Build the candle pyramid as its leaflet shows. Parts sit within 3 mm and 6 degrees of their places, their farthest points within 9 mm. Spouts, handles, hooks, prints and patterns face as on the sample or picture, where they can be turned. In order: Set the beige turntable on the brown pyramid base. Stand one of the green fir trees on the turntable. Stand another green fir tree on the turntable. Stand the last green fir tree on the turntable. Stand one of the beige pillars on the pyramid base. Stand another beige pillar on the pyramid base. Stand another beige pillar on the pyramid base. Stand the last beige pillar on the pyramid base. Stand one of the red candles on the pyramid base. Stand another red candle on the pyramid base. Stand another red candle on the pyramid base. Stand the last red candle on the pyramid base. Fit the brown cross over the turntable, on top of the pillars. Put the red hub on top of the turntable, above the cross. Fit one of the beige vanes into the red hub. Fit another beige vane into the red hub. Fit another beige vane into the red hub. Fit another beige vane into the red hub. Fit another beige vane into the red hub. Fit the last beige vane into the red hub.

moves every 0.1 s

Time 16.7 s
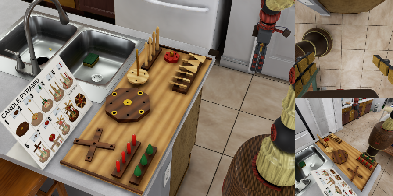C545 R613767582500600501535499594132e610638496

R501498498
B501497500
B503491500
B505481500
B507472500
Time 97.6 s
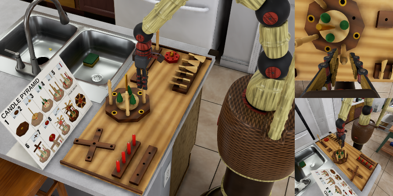C545 R490803589499600502535499594028e556656563

R501476501500500501506
R502471502
R503470512
R505472527
R507480542
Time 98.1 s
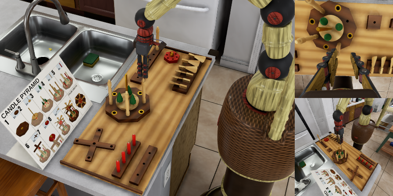C545 R492789596498600502534499594034e564649563

R509488551
R510495555499500499500
R510499556
R511500555
R511499554
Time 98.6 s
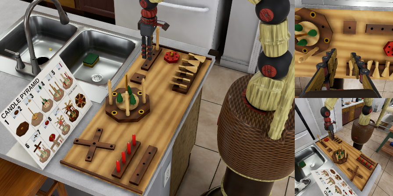C545 R497787626499600500534500594034e565652576

R511499554
R510499554
R509499554
R509500554
R510500554
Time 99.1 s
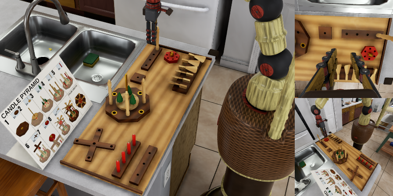C545 R503788656499600500534500594034e565659592

R510499554
R510499552
R509499552
R508501550
R508503546
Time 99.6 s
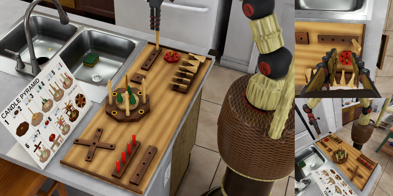C545 R507788683499600500534500594034e565670608

R507506536
R505507522
R503506510
R501501502
R501498498500500500500
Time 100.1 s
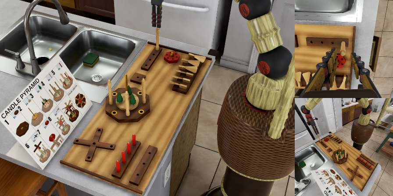C545 R510792695499600501534500594034e564677615

hold
hold
R501507498
R501515497
R501523497
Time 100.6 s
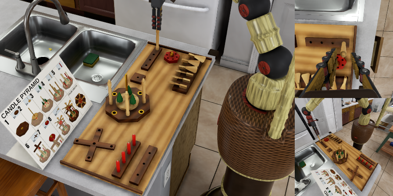C545 R510796694500600500534500594034e564679616

R500525498
R501522498
R501515498
R501506498
R501501498
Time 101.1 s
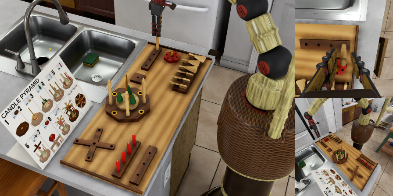C545 R510806694500600500534500594034e562684618

hold
R501498498500500500466
hold
R501498499
hold
hold
